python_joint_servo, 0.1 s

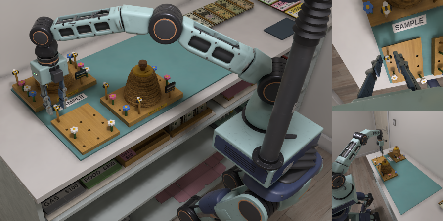R joints -37 61 11 44 -10 75 45, 542 446 96, 0 0 -100, 0 -100 0, 37. Torso joints 314. Base. Camera -430 916 1021, 52 -53 -67, -68 -73 5
arm.servo_j([-0.646, 1.073, 0.195, 0.763, -0.177, 1.318, 0.785])
arm.gripper.move(0.037)
torso.move(0.314)
base.move(0.000, 0.000, 0.000)

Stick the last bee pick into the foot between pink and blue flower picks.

arm.servo_j([-0.646, 1.073, 0.195, 0.762, -0.177, 1.318, 0.785])
arm.gripper.move(0.014)
